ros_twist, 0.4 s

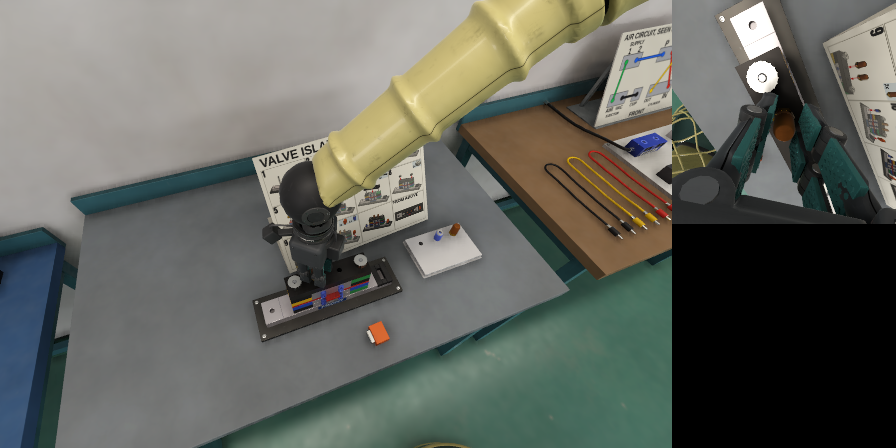R 697 -234 1001, 1 0 -100, 21 -98 0, 25. Base. Camera 527 -21 1544, 30 -49 -82, -85 -53 2

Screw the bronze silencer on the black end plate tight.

twist: {linear: {x: 0.000, y: 0.000, z: 0.003}, angular: {x: -0.02, y: -0.02, z: 2.05}}
gripper: {position: 0.025}
cmd_vel: {linear: {x: 0.000, y: 0.000}, angular: {z: 0.000}}
